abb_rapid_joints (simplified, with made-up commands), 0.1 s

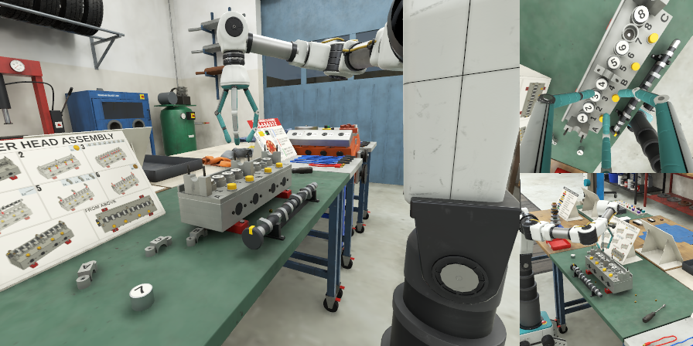R joints 101 54 -85 100 -85 100 44, 506 -226 1010, 0 0 -100, -100 -4 0, 53, tips 0 -33 199, 28 16 199, -29 16 199. Torso joints 318. Base. Camera 49 368 1083, 53 -82 -23, -84 -54 -4
MoveAbsJ [100.7,54.5,-85.1,100.4,-84.5,99.9,44.0], v10, fine, tool0;
g_MoveTo 53.2;
Set_thumb [0.0,-33.0,199.1];
Set_index [28.3,16.4,199.1];
Set_middle [-29.0,16.5,199.5];
Set_torso [318.3];
Set_base [0.0,0.0,0.0];

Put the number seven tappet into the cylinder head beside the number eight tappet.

MoveAbsJ [100.8,45.8,-85.1,103.0,-82.9,98.8,55.5], v400, fine, tool0;
g_MoveTo 53.7;
Set_thumb [0.0,-32.3,198.4];
Set_index [29.1,16.6,199.8];
Set_middle [-28.7,16.4,199.4];
